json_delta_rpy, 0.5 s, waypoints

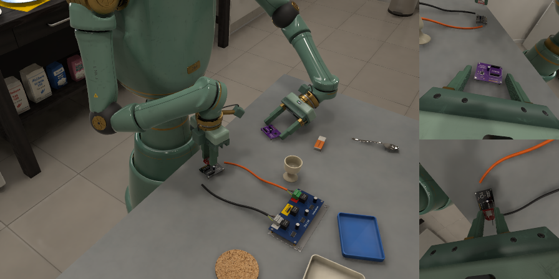R 351 -177 65, 1 0 -100, 97 -24 1, 23. L 400 104 17, -34 -79 -50, -91 41 -2, 76. Base. Camera 825 -781 798, -47 59 -66, 78 62 1

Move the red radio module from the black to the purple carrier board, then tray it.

{"right": {"position": {"x": 0.0, "y": -0.1, "z": 0.0}, "grip": 0.00}, "left": {"position": {"x": -0.5, "y": -1.0, "z": -1.8}, "grip": 0.32}, "base": {"forward": 0.2, "left": -0.1, "turn_left": 0.0}}
